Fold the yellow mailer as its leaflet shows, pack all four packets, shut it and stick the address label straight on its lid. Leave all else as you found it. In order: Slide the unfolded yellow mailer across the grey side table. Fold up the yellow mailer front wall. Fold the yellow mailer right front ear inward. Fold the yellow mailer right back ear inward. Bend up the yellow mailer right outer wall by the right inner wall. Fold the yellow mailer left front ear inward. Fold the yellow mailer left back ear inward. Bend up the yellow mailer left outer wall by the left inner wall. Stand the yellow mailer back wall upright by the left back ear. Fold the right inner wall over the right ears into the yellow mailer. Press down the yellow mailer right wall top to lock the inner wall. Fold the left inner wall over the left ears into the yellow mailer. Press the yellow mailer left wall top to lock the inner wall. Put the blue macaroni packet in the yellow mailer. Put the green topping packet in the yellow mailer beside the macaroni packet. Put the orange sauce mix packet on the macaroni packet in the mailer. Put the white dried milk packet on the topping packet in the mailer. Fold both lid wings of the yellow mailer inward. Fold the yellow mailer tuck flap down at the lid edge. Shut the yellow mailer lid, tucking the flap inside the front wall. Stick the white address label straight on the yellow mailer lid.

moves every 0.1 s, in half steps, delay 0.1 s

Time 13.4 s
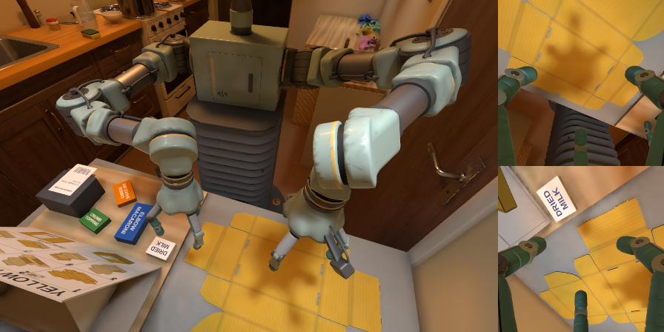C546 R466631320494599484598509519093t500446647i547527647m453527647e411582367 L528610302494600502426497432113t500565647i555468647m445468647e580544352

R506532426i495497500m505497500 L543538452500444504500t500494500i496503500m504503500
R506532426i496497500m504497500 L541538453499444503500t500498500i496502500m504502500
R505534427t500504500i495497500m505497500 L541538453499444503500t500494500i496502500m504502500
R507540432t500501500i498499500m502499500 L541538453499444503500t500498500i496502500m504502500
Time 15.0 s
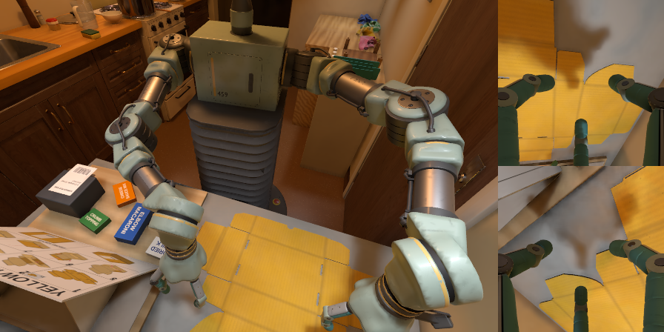C546 R469653295494599484598509519076t500454647i540523647m460523647e432597363 L555636271491599489538493408072t500545646i538479646m462479646e580566345

L533552465496448502500m499499500
L522568476496458500500
L514580488496472500500
L505566496497484499500
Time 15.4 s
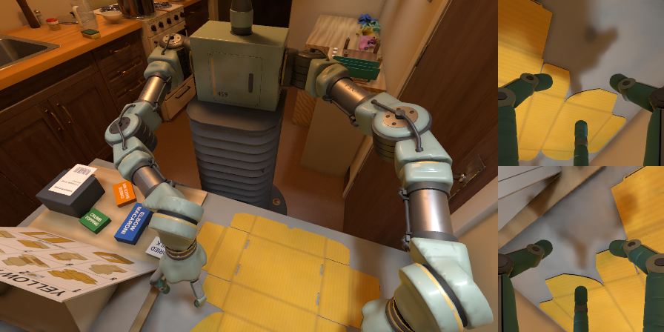C546 R469653295494599484598509519076t500454647i540523647m460523647e432597363 L560644264493599485561492421077t500546646i540477646m460477646e575573343

L503542501
hold
hold
hold
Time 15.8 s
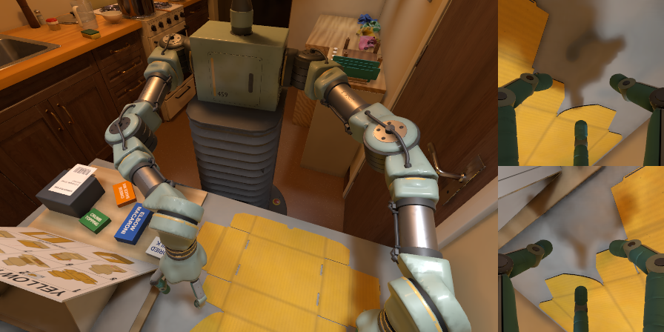C546 R469653295494599484598509519076t500454647i540523647m460523647e432597363 L561653263495599484567491426077t500546646i540477646m460477646e574579342

hold
L499496507
hold
hold
R498496505
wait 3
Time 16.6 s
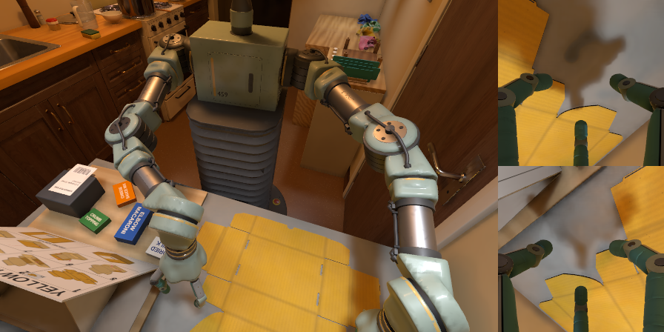C546 R469653295494599484598509519076t500454647i540523647m460523647e432597363 L561653263495599484567491426077t500546646i540477646m460477646e574579342

R496512506 L490510508
R496528506 L483524511
R496540506 L479536513
R495542504 L483540511
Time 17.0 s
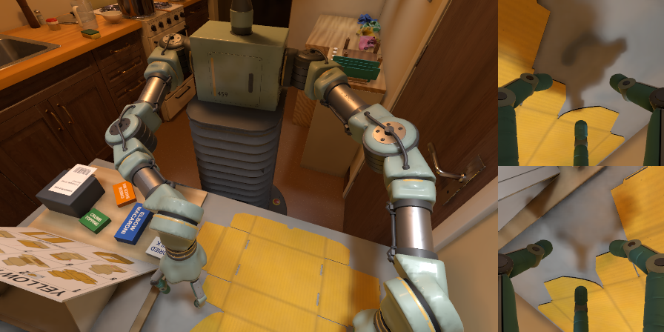C546 R469655296494599484598509519076t500454647i540523647m460523647e431598363 L560655263495599484567491426077t500546646i540477646m460477646e574580342

R498538505 L489536511
R500532504 L495534509
R500522504 L497522508
hold
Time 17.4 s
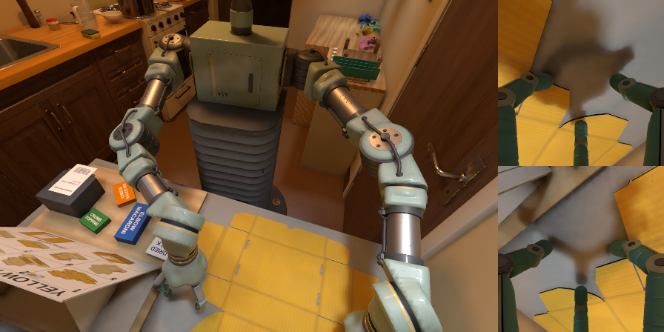C546 R468660296494599484598509519076t500454647i540523647m460523647e432601364 L559660264495599484567491426077t500546646i540477646m460477646e573583342

hold
Ri502501501
Li501498501
Ri503502502
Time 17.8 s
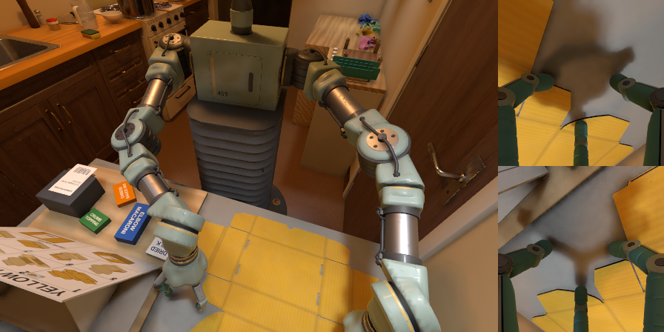C546 R469661296495599484598508519075t500454647i538522646m460523647e433602364 L559661264495599484567491426076t500546646i539478646m460477646e572584341

Li502497502
R498502505i504502502 L504502505
R499500509 L509500507
R502500516i504503501 L508500514
R505502524i505503501 L505500524
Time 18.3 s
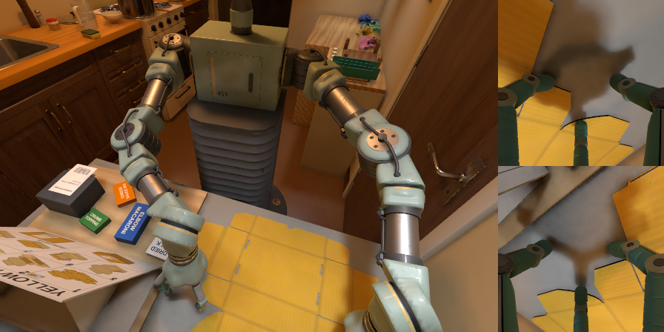C546 R468661296495599484598508519074t500454647i538522646m460523647e432602364 L559661264495599484567492426075t500546646i538477646m460477646e572584341

R509502537i506503501 L503500538i505497501e544476512
R509502548i507504501 L505500550i507496501
R512502560 L509500563i508495501
R512502571i508504501 L512500573i508495501
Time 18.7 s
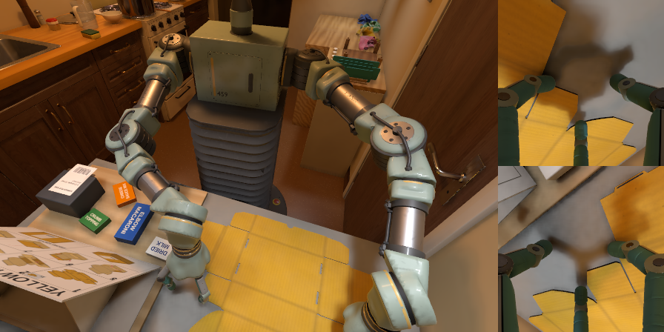C546 R470661301495599484598509519074t500454647i538522646m460523647e429603365 L560661269495599484566491426075t500546646i537478646m460477646e579580343

R514502581 L514502583i508495501
R515502589i509505501 L517502588i508495501e582488542
R517502595 L517502595i508495501e582488547
R518502596i509505501 L518502596i508495501
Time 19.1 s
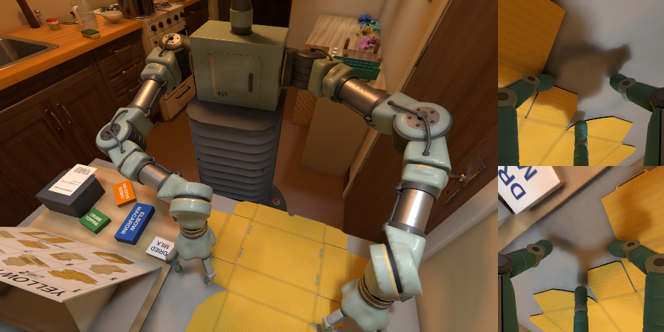C546 R472661311495598483598509519075t500454647i539523646m460523647e422604367 L562661280495599483566491426076t500546646i539478647m460477646e590575349

R518502596 L518502596i509495501
R517504595 L519502594i508495501e569506547
R514504587 L517502588i508494501
R513504579 L515502580
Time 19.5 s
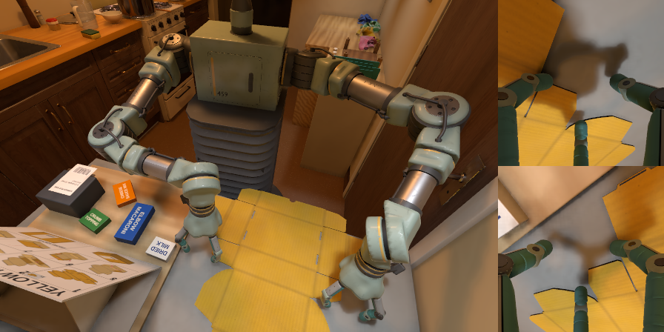C546 R475661325495598483598508519076t500454647i540523647m460523647e416604368 L564661293495598483566491426077t500546646i540477647m460477646e602573356

R511504569i508504501 L514504570
R509504559e495508504 L511504558i508495500
R505504543 L508504542
R502504527
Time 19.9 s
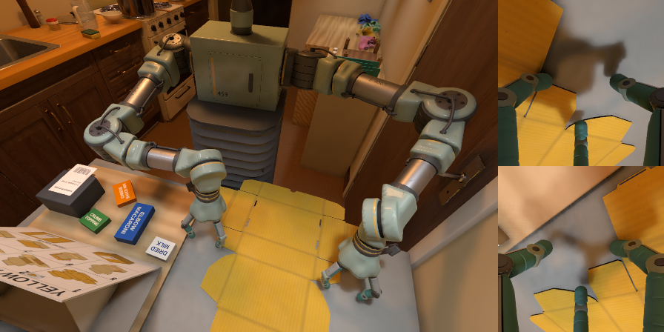C546 R476661334495599484598509519076t500454647i540523647m460523647e414603369 L566661303495598483566491426077t500546646i541477647m460477646e609574362

hold
hold
hold
Ri508504500 Li506496500
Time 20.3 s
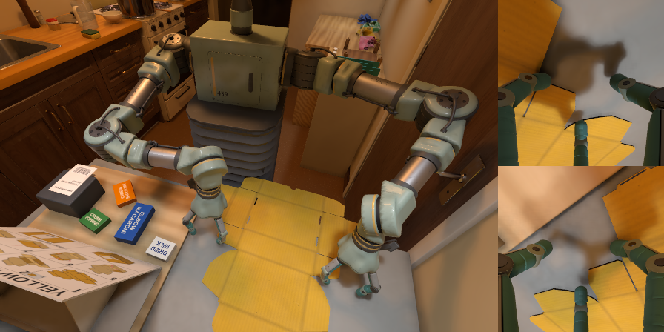C546 R477661336495599484598508519076t500454647i540524647m460523647e413604369 L566661304495599484566491426078t500546646i541476647m460477646e611574364

hold
Li505496501e493494494
Li505497501e491482495
Ri507503501 Le482468488
Ri506502501 Li505497501e479464487
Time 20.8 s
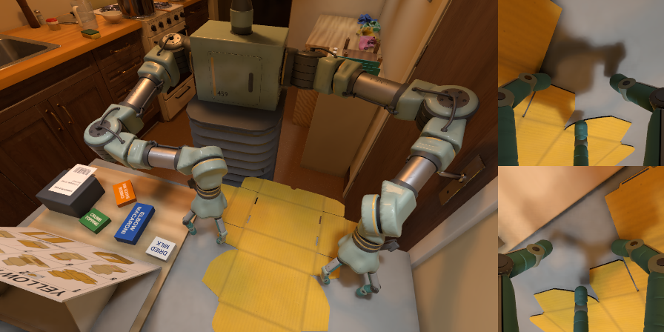C546 R477661336495599484598508519077t500454647i542524646m460523647e413604369 L567661305495599484566491426078t500546646i541476646m460477646e611573363

Le474458485
L502502506i504497501e478464488
Ri505502501 Le483476490
hold
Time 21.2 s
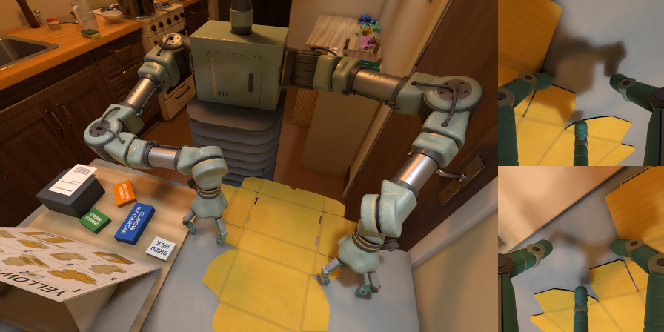C546 R477661336495599484598508519077t500454647i542524646m460523647e413604369 L566661305495599484566491426078t500546646i541476646m460477646e608567362

hold
Ri505501501 Li504497501
hold
Ri504501501
Li504498501
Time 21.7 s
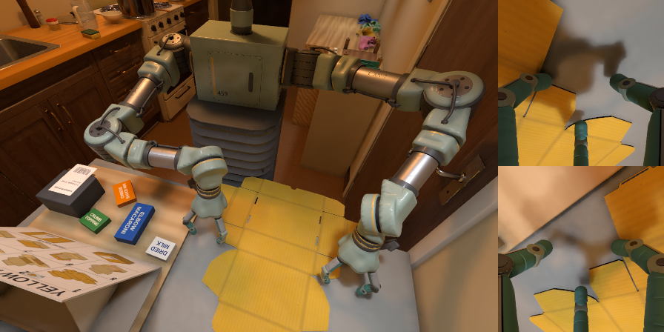C546 R477661337495599484598508519077t500454647i541524646m460523647e413604369 L567661305495599484567491426077t500546646i540476647m460477646e607565361

R498494501 L501494502
R497474499 L499474498e507502506
R496452495i504501501 L498452494e511498511
R495434493i500499500 L496432491i501499500e514498514
R495432493i497499499 L495430493i498501499e511496511
R496450495i496499499 Li497502499
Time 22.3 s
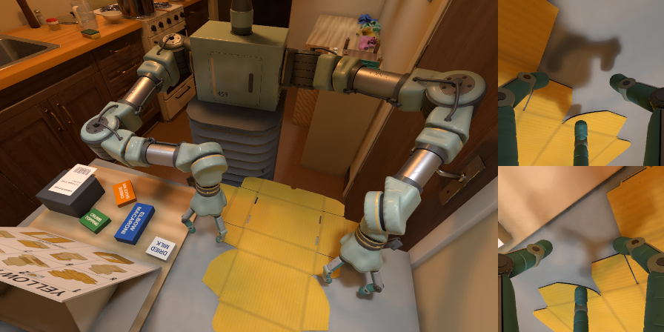C546 R476656336494599484598509519079t500454647i545525647m460523647e413600368 L567656304495599484567491426080t500546646i544475648m460477646e608564363

L497472499
L498488501
Li499501500
hold
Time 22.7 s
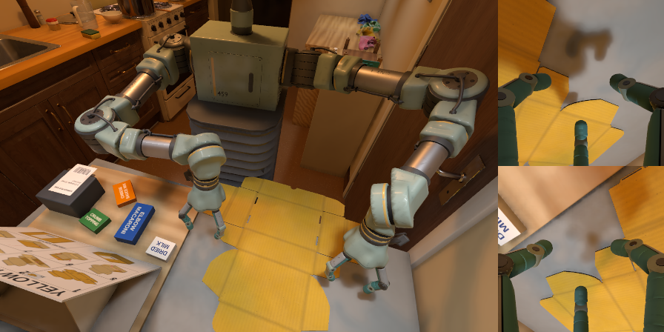C546 R476650335494599484598509519077t500454647i541524646m460523647e413595367 L566650303495599484567491426078t500546646i541476647m460477646e609564364

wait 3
L497494503
hold
L498494505
hold
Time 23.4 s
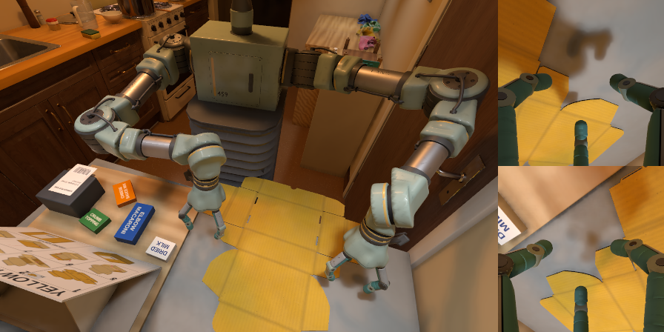C546 R476650335494599484598509519077t500454647i541524646m460523647e413595367 L566650303495599484567491426077t500546646i541477647m460477646e609564364

hold
L499496503
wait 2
R498498501 L496496502
R495498498 L495496498 B498501500
R491498493 L491496493 B495502500
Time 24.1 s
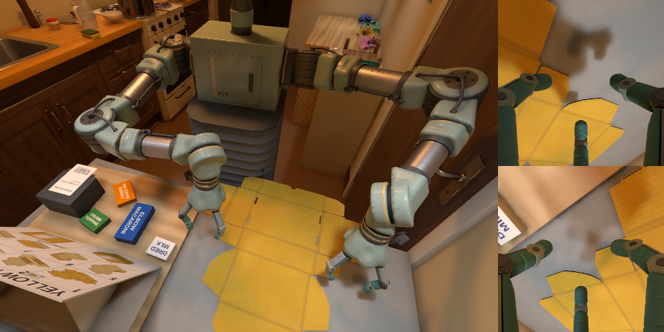C546 R476650335494599484598509519077t500454647i541524646m460523647e413595367 L566650303495599484567491426077t500546646i541477647m460477646e610564364

R487496488 L488496487 B492504500
R485494485 L485496485 B490505500
R481496480 L481496480 B488506500
R479498474 L479498476 B487506499
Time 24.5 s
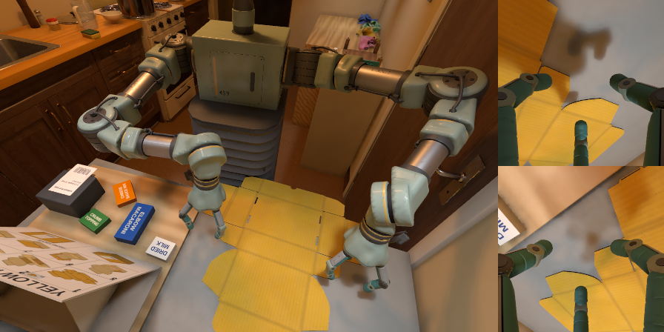C546 R476650335494599484598509519077t500454647i541524646m460523647e414595370 L566650304495599484567491426077t500546646i541477647m460477646e610563365

R475498469 L475496471 B486506499
R472498468 L473496470 B485506500
R472498468 L472498468 B485507500
R475496469 L473496470 B485507500
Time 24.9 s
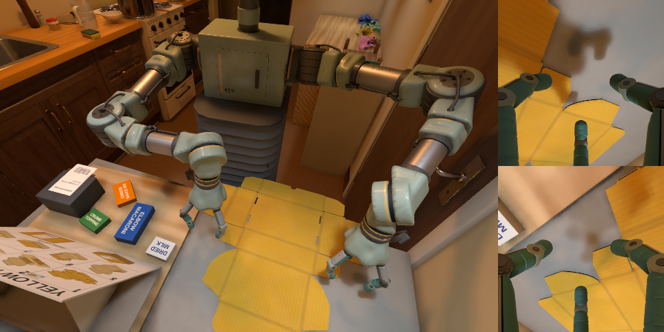C546 R477650336494599484598509519077t500454647i541524646m460523647e416596375 L567650304495599484566491426077t500546646i541477647m460477646e609564366

R476496469 L475496469 B486507499
R477498470 L477498470 B487506500
R476498473 L477496475 B488505500
R478498479 L480498478 B490504500
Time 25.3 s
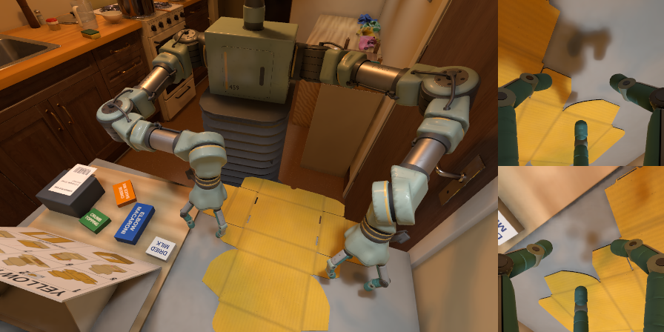C546 R477650336494599484598509519077t500454647i541524646m460523647e419596381 L567650304495599484566491426077t500546646i541477647m460477646e608564367

R482498483 L482496483 B492503500
R487496488 L487496488 B495503500
B497502500
hold
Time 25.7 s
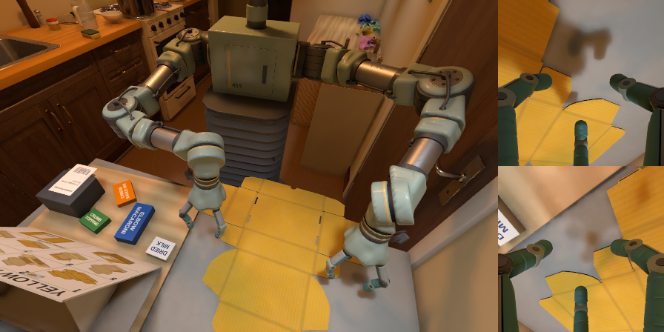C546 R476650335494599484598509519077t500454647i541524646m460523647e421597384 L566650304495599484566491426077t500546646i541477647m460477646e607565368

R497498499
hold
hold
hold
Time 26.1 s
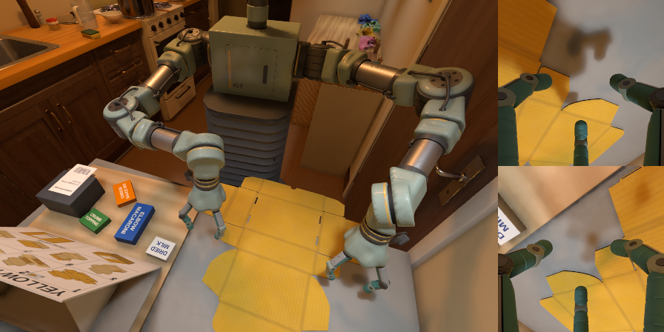C546 R476650335494599484598509519077t500454647i541524646m460523647e421597384 L566650303495599484566491426077t500546646i541477647m460477646e606565368

hold
hold
R531496533496500502500 L479500506503516497500t500499500i499500500m501500500e485514489
R563496563494500502500 L459502510507532495500t500496500i494503500m506503500e470518480
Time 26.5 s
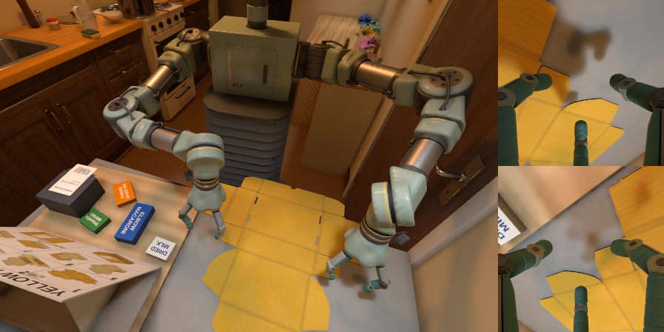C546 R476650335494599484598509519077t500454647i541524646m460523647e421597384 L566650304495599484566491426077t500546646i541477647m460477646e606565368

R591494590491500504500 L439504514508546493500t500497500i497501500m502501500
R603494603490500502500 L433506515510550492500t500495499i494504499m506504499
R606494606490500502500 L431506515510552492500t500498500i499501500m500501500
R607494608490500502500 L428506514510554492500t500496500i495503500m505503500
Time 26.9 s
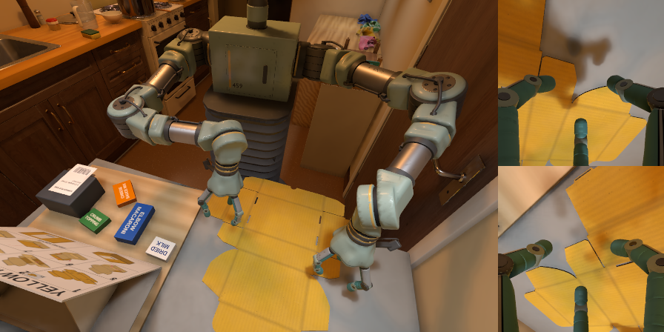C546 R489650347493598479598511518077t500454647i541524646m460523647e425594382 L558651305495599489549492413067t500542646i536479646m465480646e602567365

R606494606491500504500e593472475 L429508516511554491500t500499501i500500501m500500501
R606494606491500504500 L433508515511554491500t500497500i496503500m504502500
R606494606491500504500 L439512514511554491500t500500501i499500500m500500501
R606496606491500504500 L444516512510550492500t500499500i500500499
